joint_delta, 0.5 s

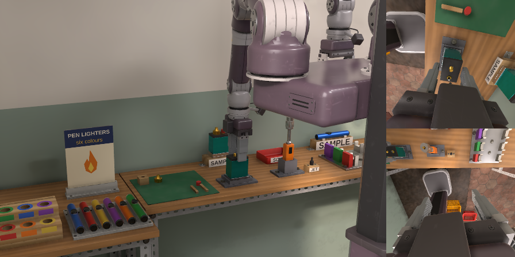R joints 15 8 24 133 0 15 -15, 294 -252 1126, 0 0 -100, 0 -100 0, 94. L joints -27 65 24 71 0 20 107, 442 -6 892, 0 0 -100, 99 -17 0, 50. Torso joints 904. Base. Camera -730 900 1408, 81 -51 -28, -54 -84 0

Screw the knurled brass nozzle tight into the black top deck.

R499500500500499500502500 L548460498524501518452500
